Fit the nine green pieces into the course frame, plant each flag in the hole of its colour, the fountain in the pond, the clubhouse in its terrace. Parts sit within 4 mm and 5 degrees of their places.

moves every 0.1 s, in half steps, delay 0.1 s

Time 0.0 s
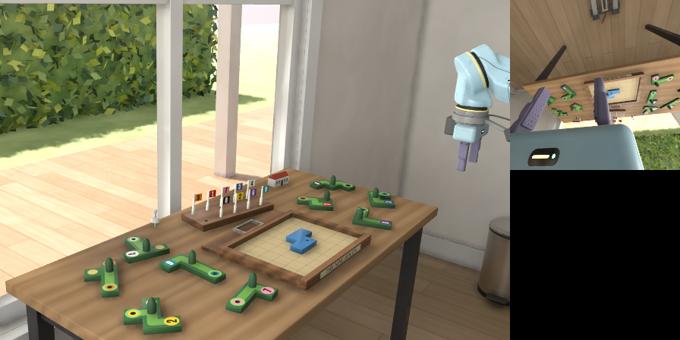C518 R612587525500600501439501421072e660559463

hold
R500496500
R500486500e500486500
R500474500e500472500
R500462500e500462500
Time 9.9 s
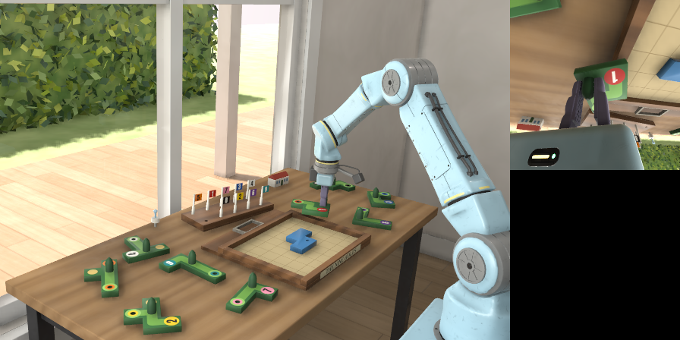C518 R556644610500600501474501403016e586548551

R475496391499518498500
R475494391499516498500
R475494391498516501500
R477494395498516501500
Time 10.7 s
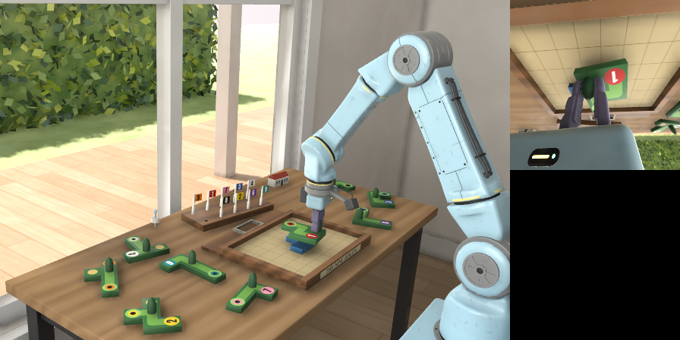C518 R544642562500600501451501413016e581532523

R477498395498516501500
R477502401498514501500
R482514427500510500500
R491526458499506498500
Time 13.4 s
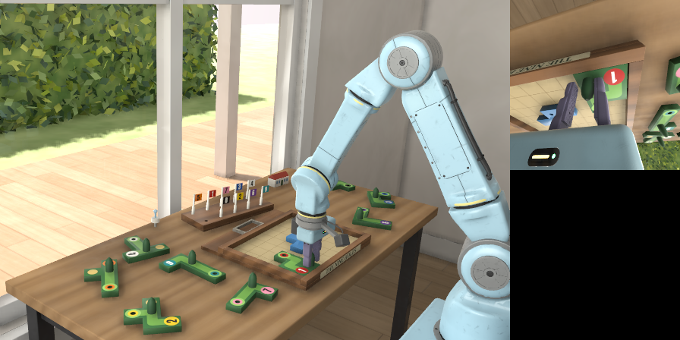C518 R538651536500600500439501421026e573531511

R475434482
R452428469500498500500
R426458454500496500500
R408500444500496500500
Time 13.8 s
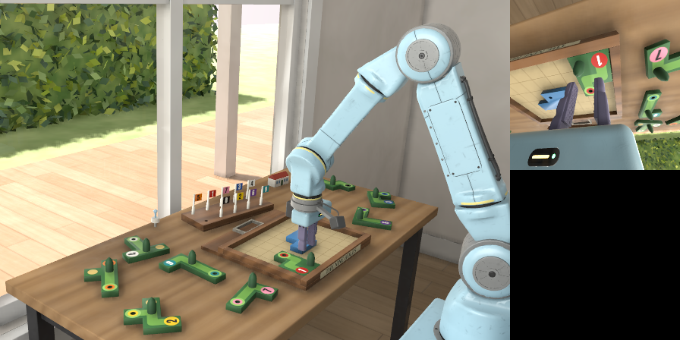C518 R534640534500600501439501421026e580527504

R401528438500496500500
R406534438
R424532450500498500500
R446524465
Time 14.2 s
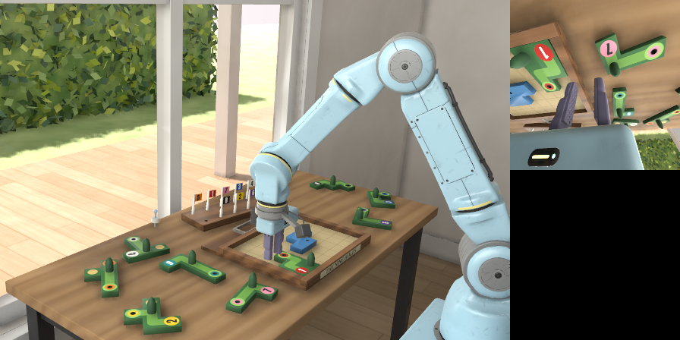C518 R512641520500600501441501419026e566532500

R470512480499498503500
hold
hold
hold
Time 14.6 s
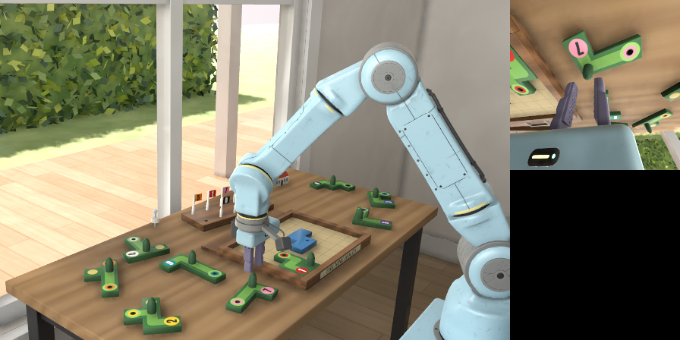C518 R504644515500600500442500418026e561536499

hold
R500520500
R500542500
R500548500
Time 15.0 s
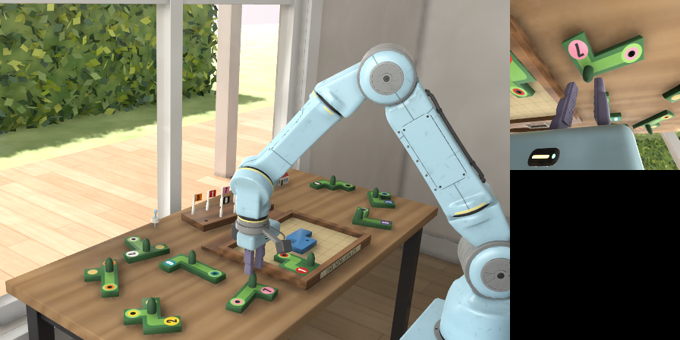C518 R504647515500600500442500418026e560537499

R501540502
R502524504
R502508506500500500474
hold
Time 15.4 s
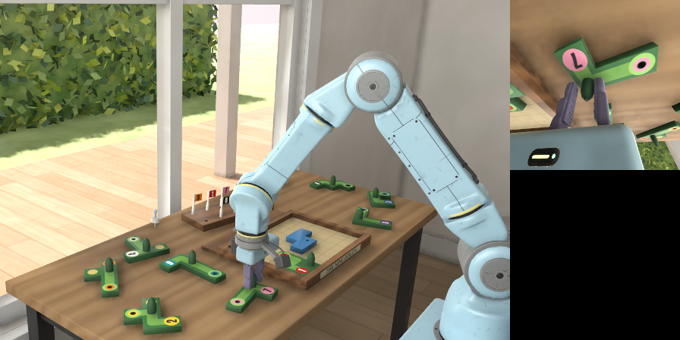C518 R504654515500600500442500418026e555540500

hold
hold
hold
hold
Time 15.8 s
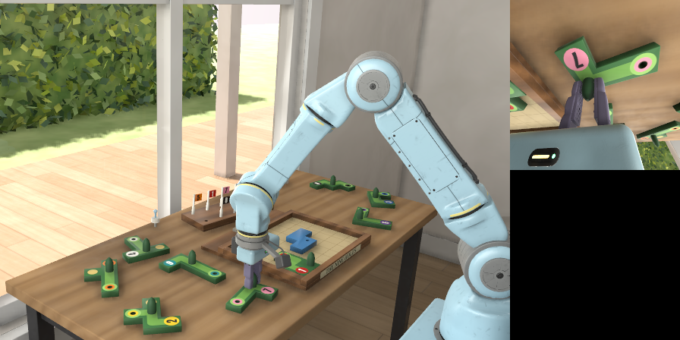C518 R505654515500600500442500418016e555540501

R500494500
R502472506
R508450518
R522446551500504500500
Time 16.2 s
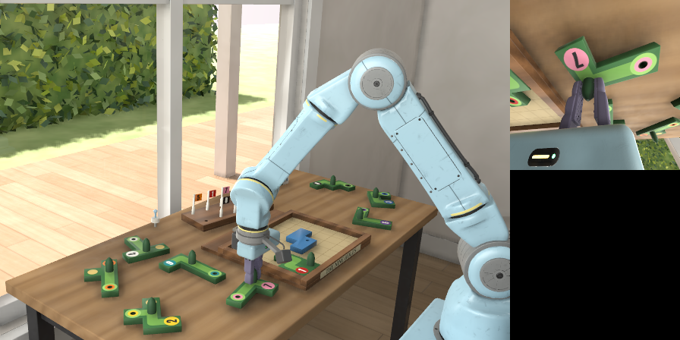C518 R505650516500600500442500418016e557539501

R533452586500508500500
R541472606500508500500
R544490614500508500500
R545500616499508498500
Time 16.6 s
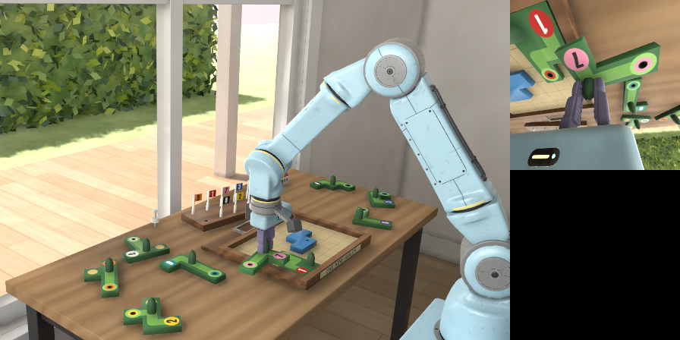C518 R513642535500600501438500421016e565535507

R545500616499508498500
R544498614500510500500
R545498616501510502500
R544500614502508499500
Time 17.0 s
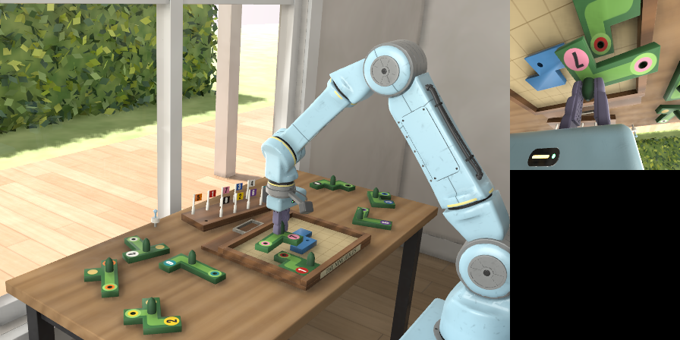C518 R523641561500600500433500426016e569536519

R544500612502508499500
R544500612500508500500
R544502607500508500500
R532518580500506500500
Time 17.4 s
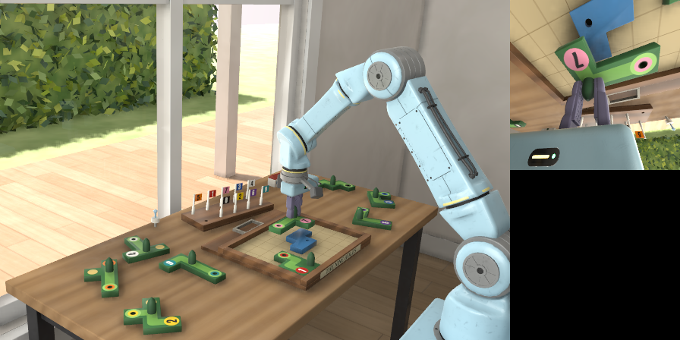C518 R533642586500600500429500430016e572541532

R519530549
R507522521
hold
R499500498500502500500
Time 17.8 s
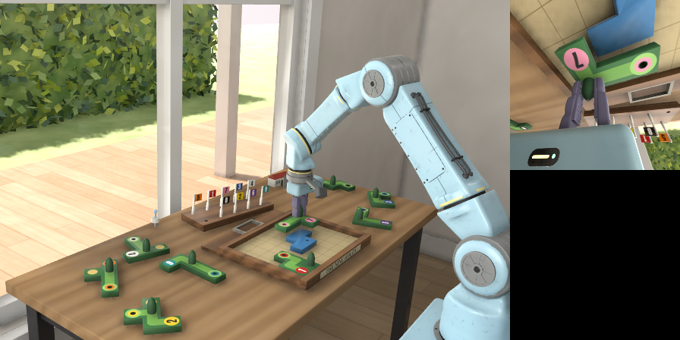C518 R537646595500600500427500431016e572546540

R499500498500502500500
hold
hold
R500504500
R500508500500498500500
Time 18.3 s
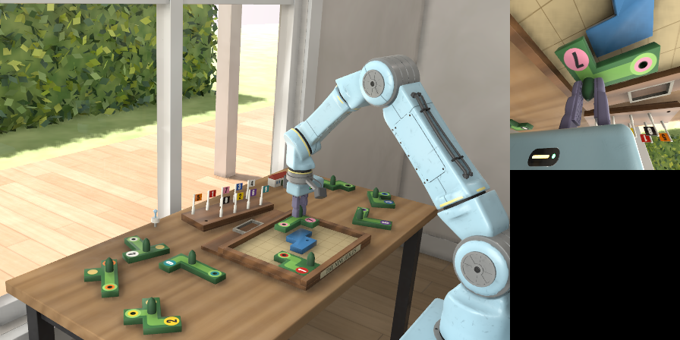C518 R536646595500600500427500432016e572546540

R500510500
R502512499
R501514497
R500516496
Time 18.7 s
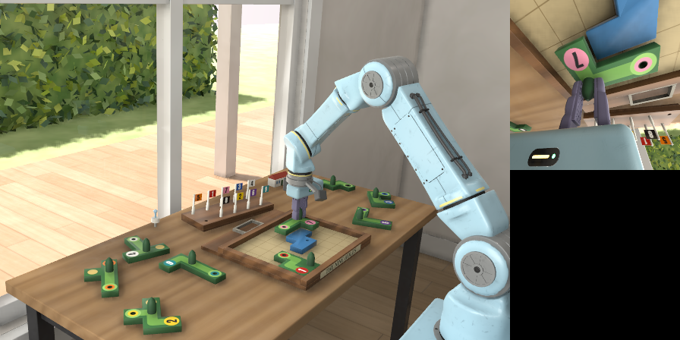C518 R537648595500600500427500431016e572547541

R498512496
R499508498
hold
R500502500500500500510
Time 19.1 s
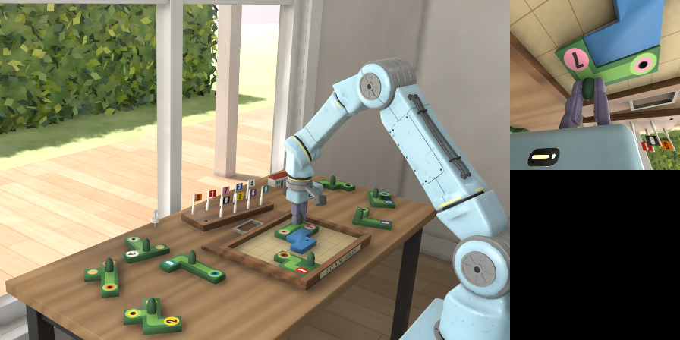C518 R537651594500600500427500431016e571548542

hold
hold
hold
R499496498
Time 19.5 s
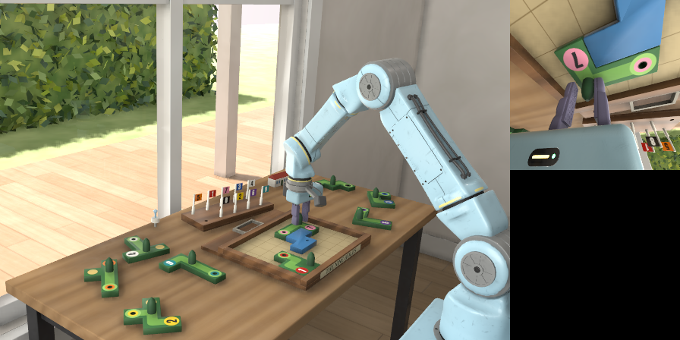C518 R537651594500600500427500431026e571548542

R499480498
R498458501
R504432514501502502500
R511422530504506505500
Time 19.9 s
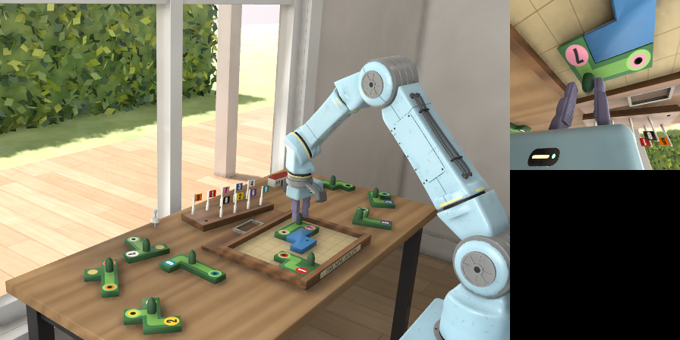C518 R536648594500600500427500431026e572546540

R527446562508512508500
R535480592511516510500
R541502606513520510500
R541508606516520511500
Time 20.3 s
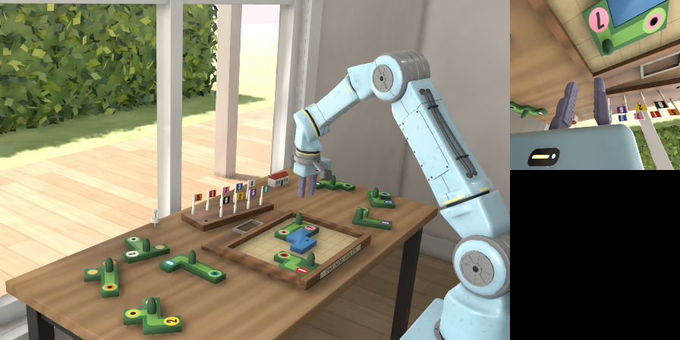C518 R541635607495600506422500438026e578544542

R541512606516520511500
R541512606515520509500
R541512606517520508500
R542512608517518508500
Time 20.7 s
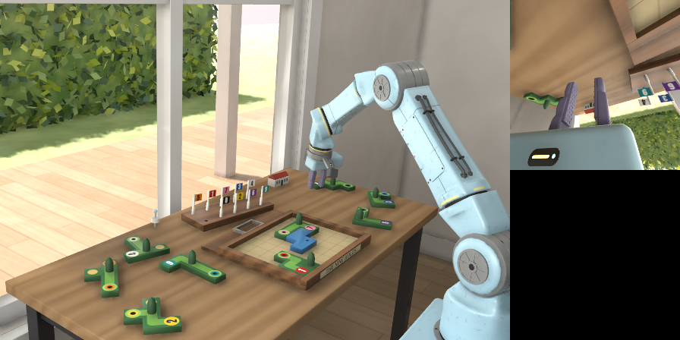C518 R551637630490598518413500450026e581551552

R544512607517518508500
R541510606518520507500
R541510606518520507500
R542512608518520507500
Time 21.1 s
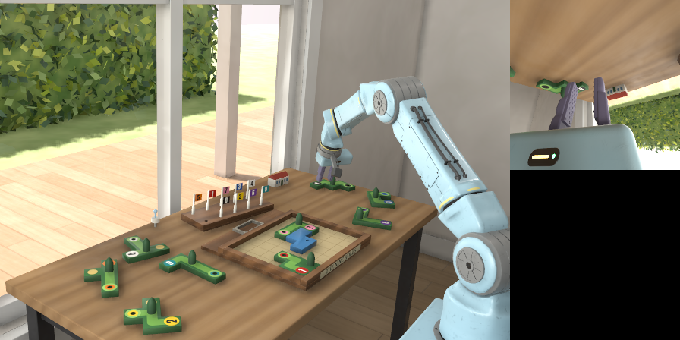C518 R560639653488594531407501463026e585561564

R543512606518520506500
R538510599517518504500
R530508581514514503500
R521508559512510502500
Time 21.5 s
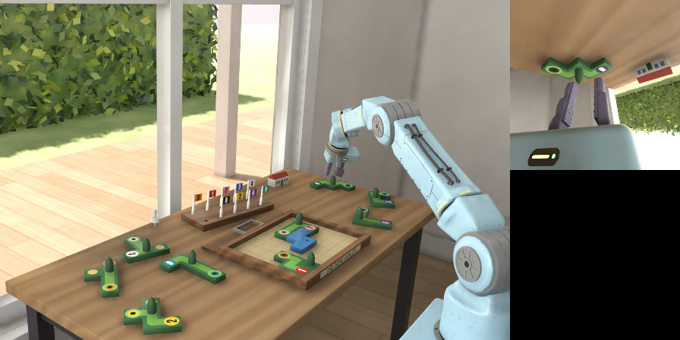C518 R570642676490589545403501477026e589577575

R512504532507506501500
hold
hold
hold
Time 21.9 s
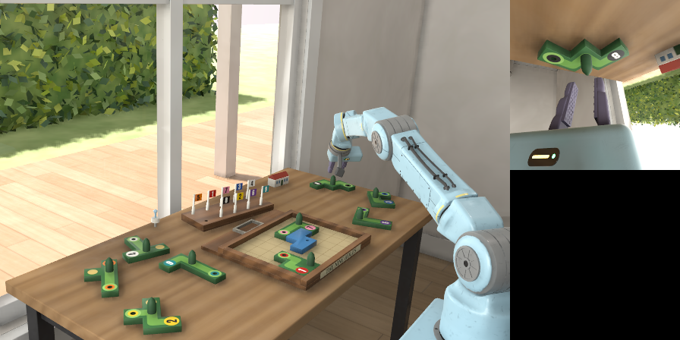C518 R573643684491587549402501482026e590586579

R498522505
R498542510
R498550512
R499540509
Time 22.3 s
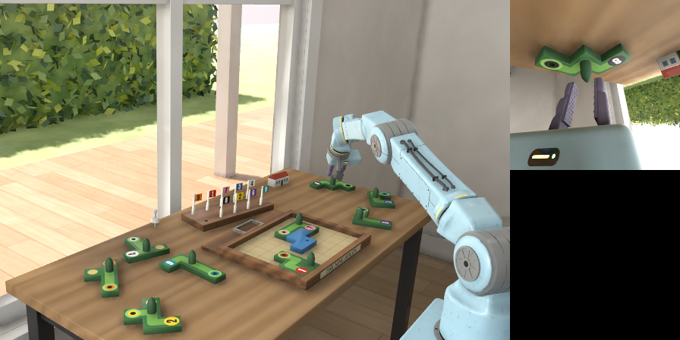C518 R572647685492587549402501482026e590590580

R502522506
R505508502500500500473
hold
hold
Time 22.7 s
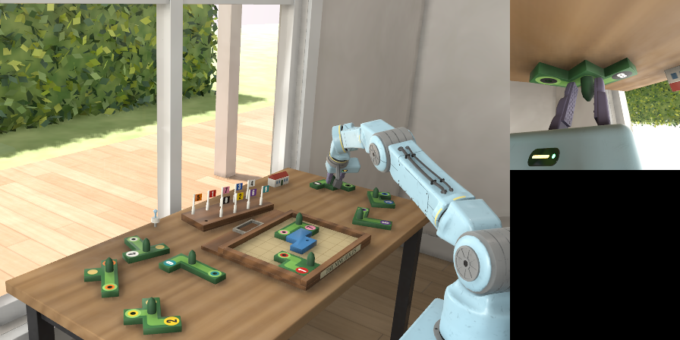C518 R573653686491587549402501482026e591594582

hold
hold
hold
R499498498
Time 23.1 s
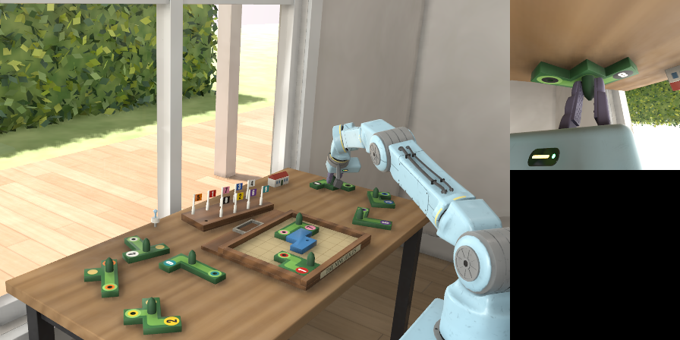C518 R573653686491587549402501482016e591594582

R498482486
R496464469500498500500
R493466449
R491482434500496500500
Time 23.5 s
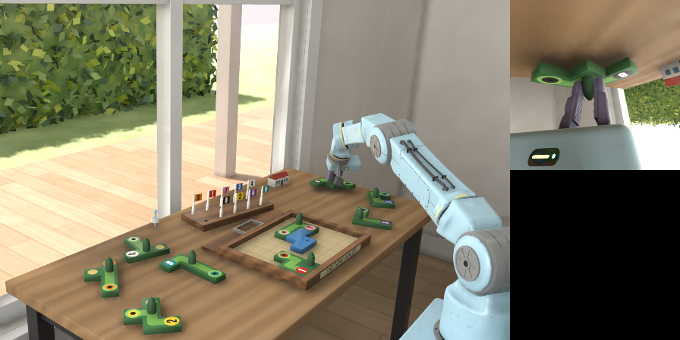C518 R572649683491586550402501481016e590586579

R487488425500496500500
R490486415500494500500
R486486402498494501500
R486484391498494501500
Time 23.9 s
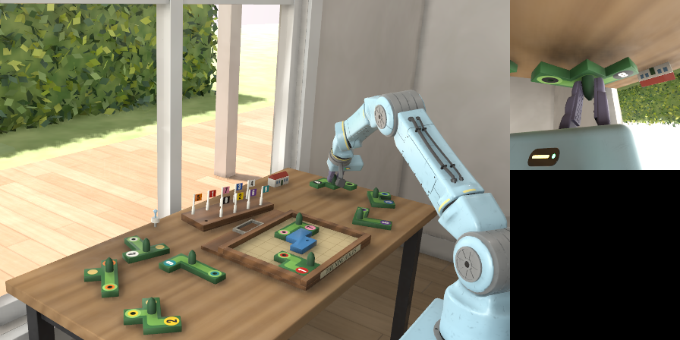C518 R570645667489586550403501478016e589566569

R483484385499494498500
R484484383499494498500
R484484383498492501500
R484484381498492501500
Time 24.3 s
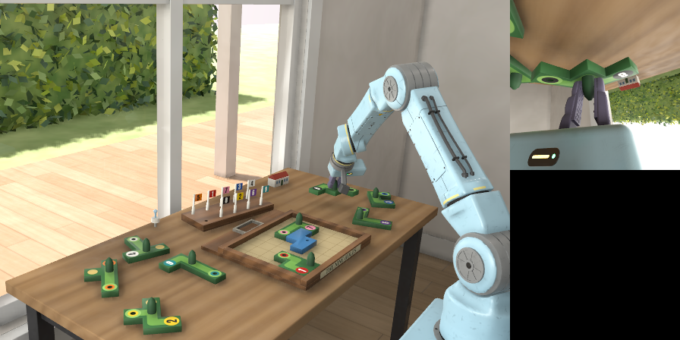C518 R567642645487586549404501474016e588549554

R484484381499494498500
R484484383499494498500
R484484383498492501500
R483484383498494501500
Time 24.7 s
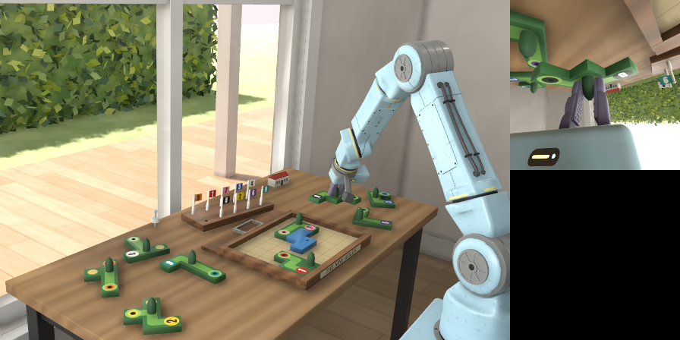C518 R563638619485586548405501469016e588536537

R483486383499494498500
R483498383499494498500
R485518389500494500500
R489538418500494500500
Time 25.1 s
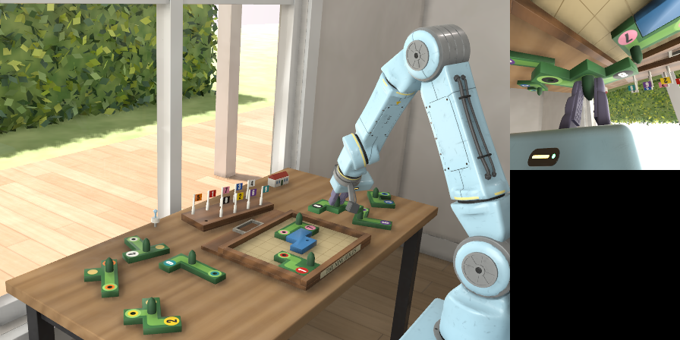C518 R559635591482586547407501463016e588528519

R493550459
R497542488
hold
R502502499
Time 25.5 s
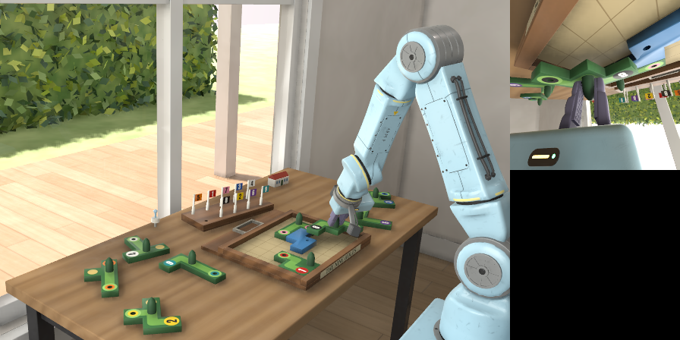C518 R557644579481586547408501461016e584529519

hold
hold
R500502500
R500506500
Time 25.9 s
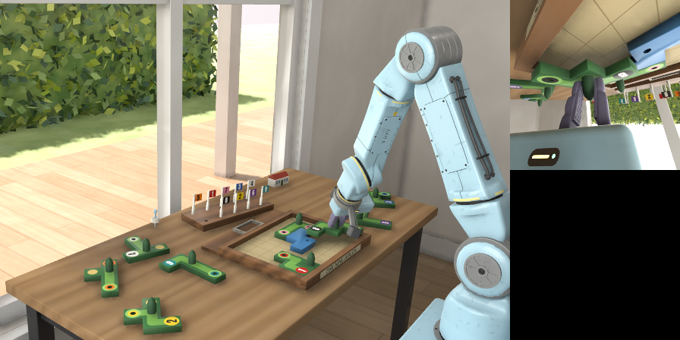C518 R557645579481586547408500461016e584529519

R500508500
R500506500
R500506500
R500508500
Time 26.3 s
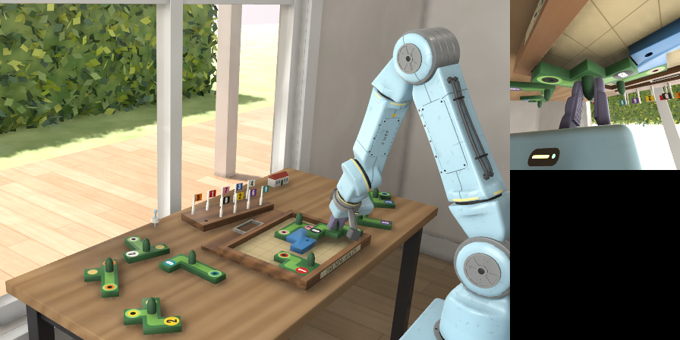C518 R557646579481586547408500461016e583530521

hold
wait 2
R500500500
R500502500
R500506500
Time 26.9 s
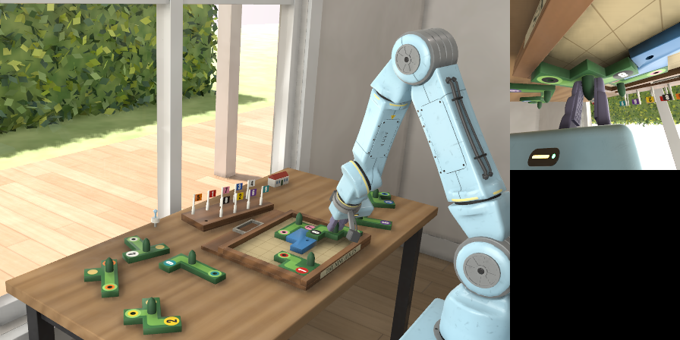C518 R557647579481586547408500461016e583530521

R500510500
R500512500
R500510500
hold
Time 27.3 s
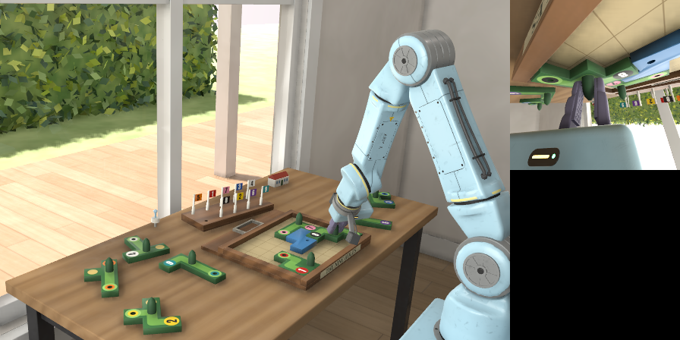C518 R557649579481586547408500461016e582531523

R497502499500500500510
hold
hold
R500500500
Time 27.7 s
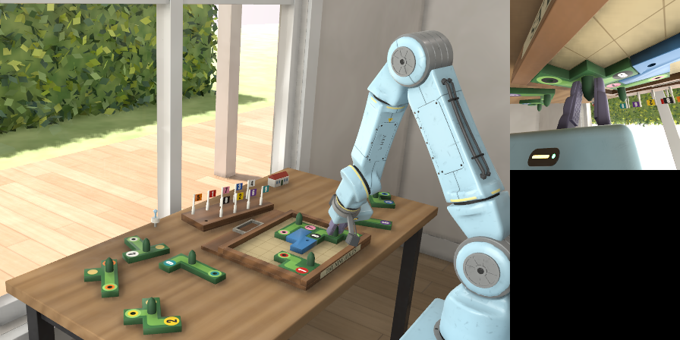C518 R557650579481586547408500461018e581532524

R502494499
R500476496
R503454492497498499500
R516434502492488497500
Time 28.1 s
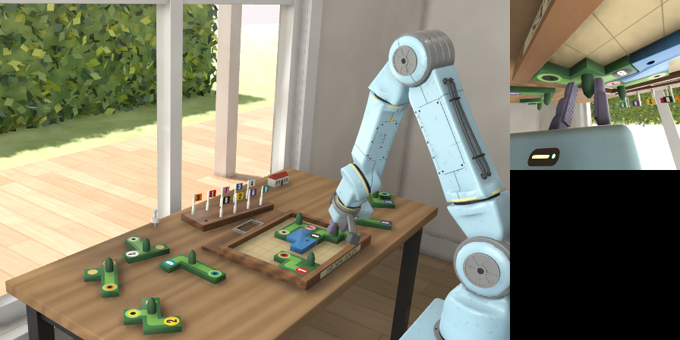C518 R557648579481586546408500461026e582531521

R527428517489478494500
R528458529488476492500
R522492532488478492500e541502535
R521508533489478494500e524510540
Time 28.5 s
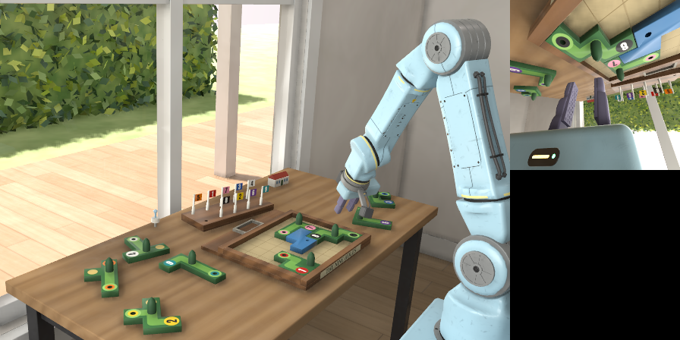C518 R562635581479590538414501449026e596525518

R521506533489478494500
R522508536488476492500
R534514555485464485500
R548522575480452478500
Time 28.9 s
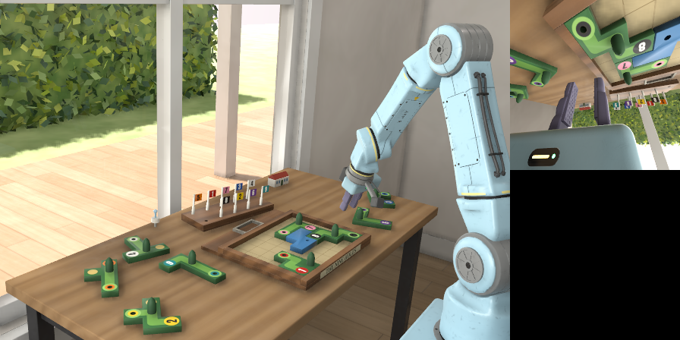C518 R566637589479594526424501435026e601528527

R556526585480446474500
R556526585482446473500
R548520571487454475500
R535516552491466480500
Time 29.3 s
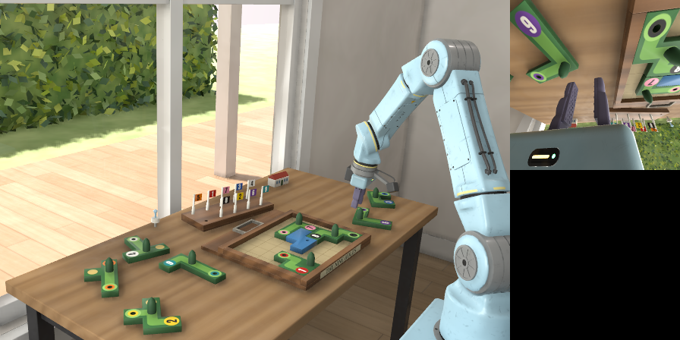C518 R578642606491599506454501411026e603538545

R517506525495482489500
R506502508
R500500500
hold
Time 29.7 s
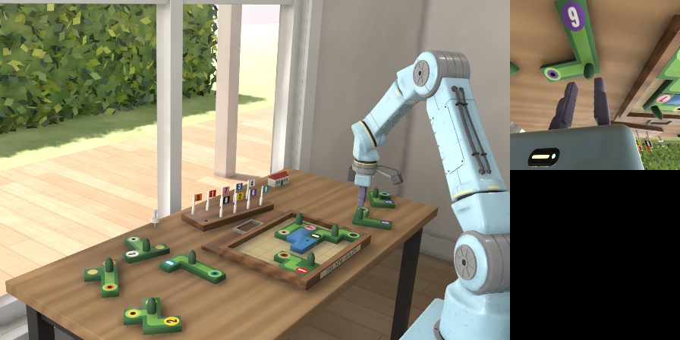C518 R583644613500600500469500405026e603543552

hold
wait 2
R499500498
hold
hold
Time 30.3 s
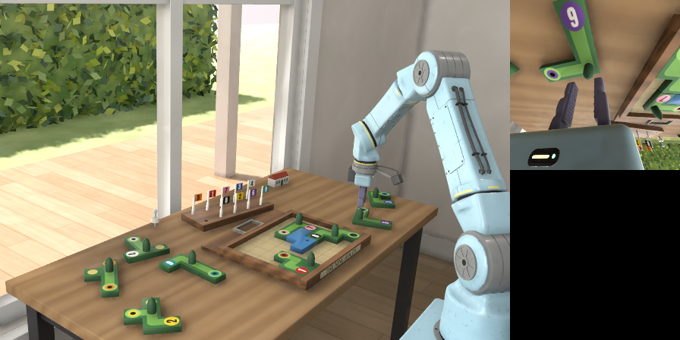C518 R583644613500600500469500405026e602543552

hold
R500520500
R500542500
R500548500
R500540500
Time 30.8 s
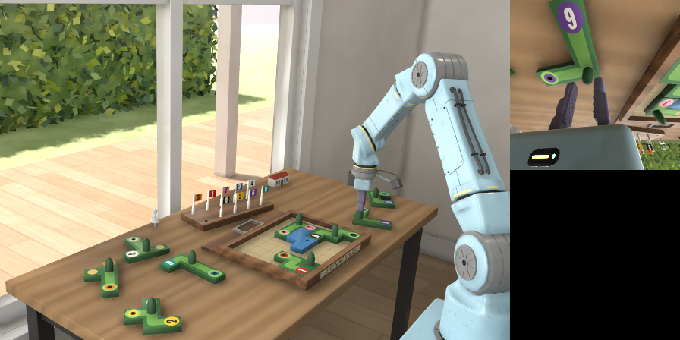C518 R583648613500600500469500405026e602545554

R502522504
R502508506502500499473
hold
R498500501500500500500
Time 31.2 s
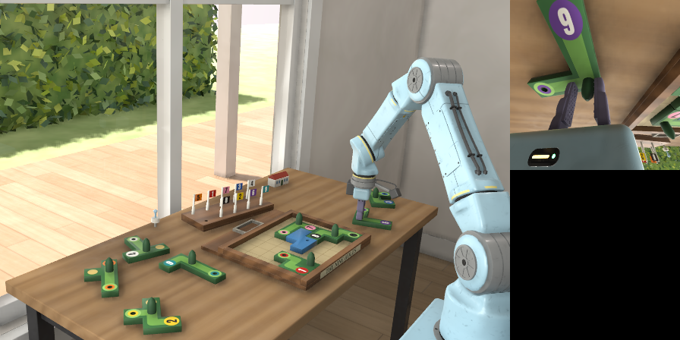C518 R583654614500600501469501405025e601547556

hold
R500500500
hold
R499496498
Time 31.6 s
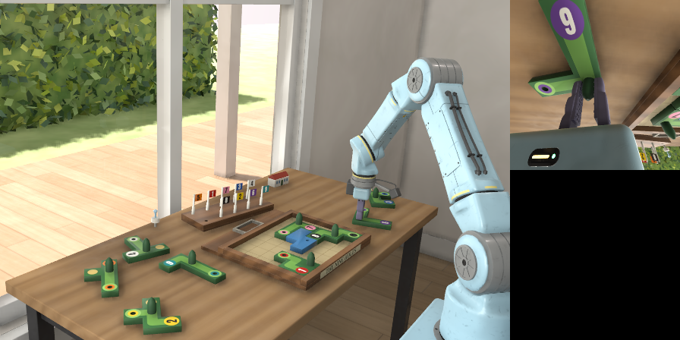C518 R583654614500600501469501405016e601547556

R491476495
R478452490500502500500
R447448473500508500500
R418456457500512500500
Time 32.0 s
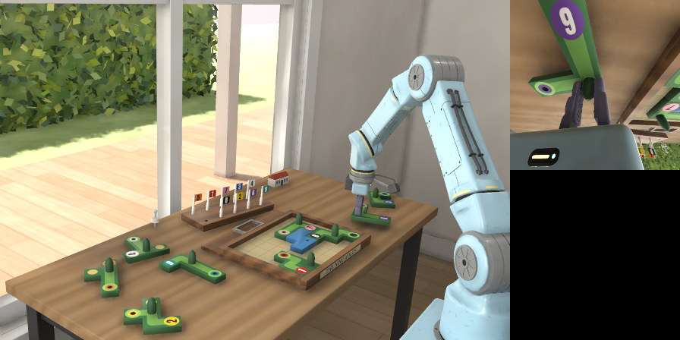C518 R581650613500600501468501405016e601545553

R399466448499514498500
R396472445500514500500
R396476445500514500500
R396476445500514500500
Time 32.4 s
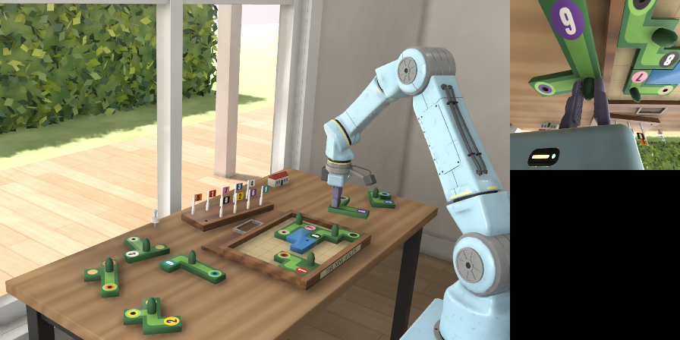C518 R560641602500600501459501409016e590540544

R396478446500514500500
R396478445500514500500
R396480445500514500500
R396488446500514500500
